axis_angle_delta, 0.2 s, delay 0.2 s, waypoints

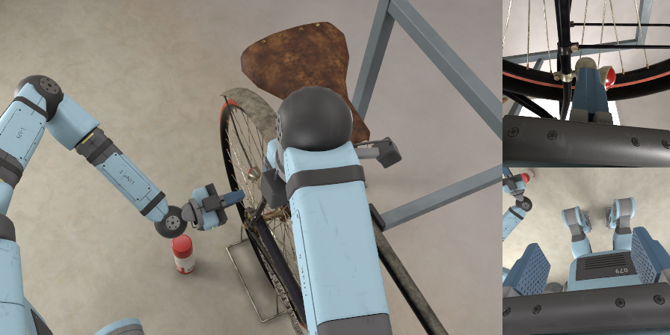R 511 23 1146, 0 0 -100, 0 -100 0, 94. L 585 365 612, 100 0 0, 0 95 32, 0. Camera 299 -262 1751, 25 50 -83, 91 -42 3

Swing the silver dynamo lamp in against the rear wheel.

right position: 0.0 0.0 0.0
left position: 1.7 -0.8 6.0; rotation: -1.00 0.00 -0.02 15.2; gripper: 0.0
